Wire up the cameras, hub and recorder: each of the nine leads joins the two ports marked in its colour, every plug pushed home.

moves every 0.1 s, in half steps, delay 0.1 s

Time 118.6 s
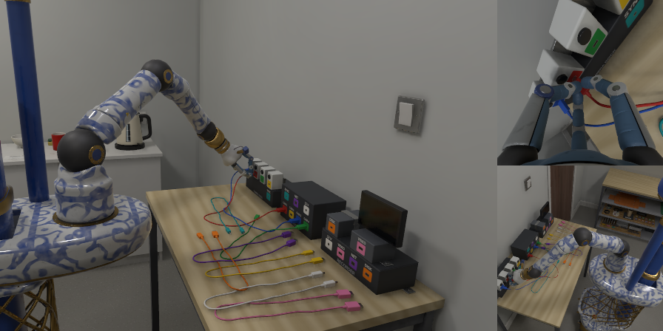C516 R505617633565571527435571473004t500495642i512503645m488503645e432521561

R512500504t500503498i486495492m515496492
hold
Ri485493492
hold
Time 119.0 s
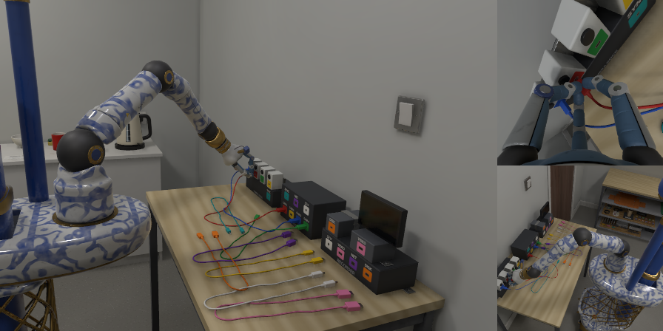C516 R505617634565571527435570473004t500496642i513505645m488504645e433521561

hold
hold
R511502501507500504500
R512502499513500505500t500502499i484494492m515494492
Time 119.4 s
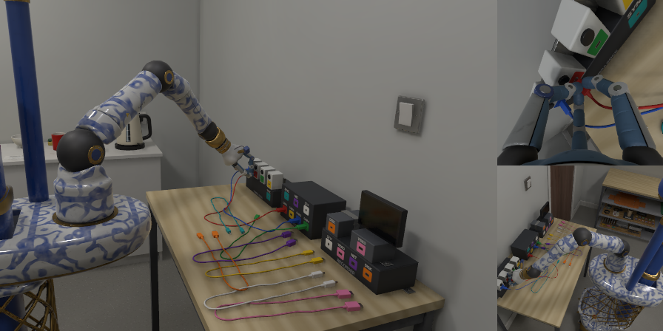C516 R505617634565571527434570473004t500496641i513504645m488504644e433521560

R511500501503500499500
R509500505489500494500
R509502505483500493500i483494491
R509502505483500493500
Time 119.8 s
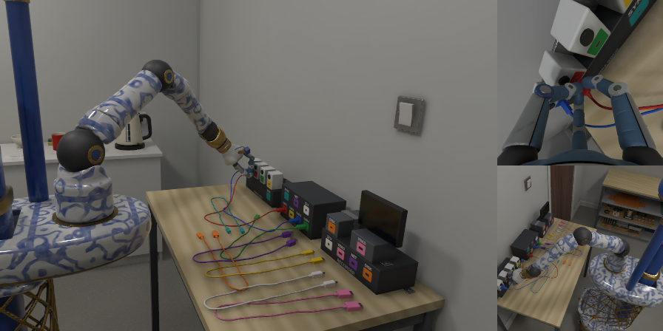C516 R505617634565571528434570473003t500497641i513504645m488504644e433521560

R511502501496500498500
R512502499510500503500m516495492
R512500499510500503500i484493492
R511502501
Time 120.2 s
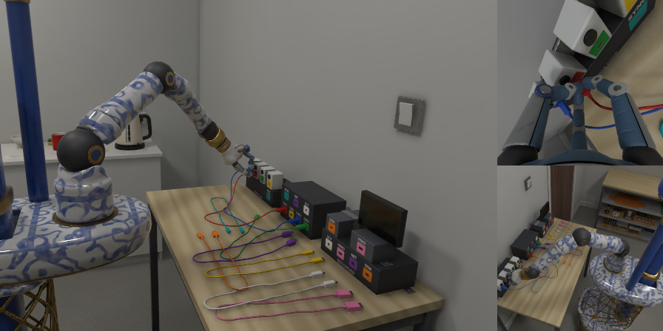C516 R506617634565571526435570471003t500497641i512504644m488503644e434522561

hold
hold
R511502501t500505497i479491488m520492488
R513502500i478491487m521492487
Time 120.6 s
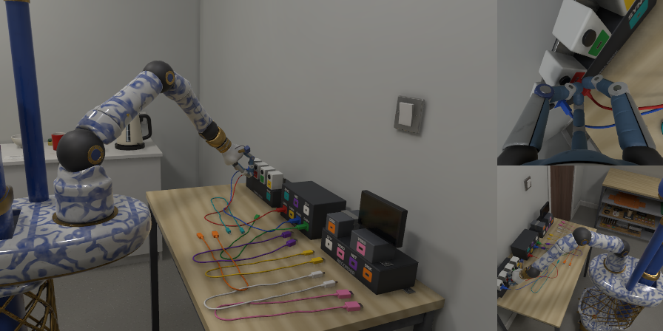C516 R506617634565571527434570472003t500497641i513504645m488504644e434521560

Rt500505497
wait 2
R512504502
R514504503
Ri478491486
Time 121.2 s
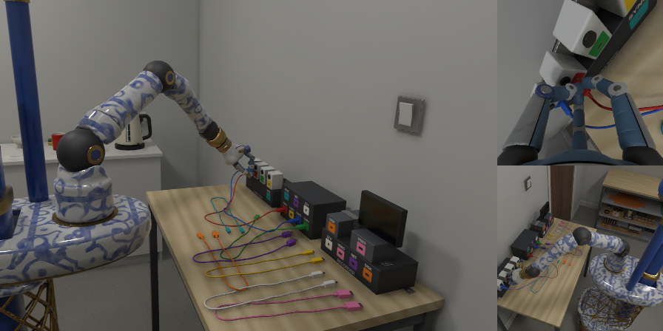C516 R506617634565571527434570472002t500498640i512504644m489504644e434521560

R514504503m521492487
hold
Ri478491487
Rt500503498
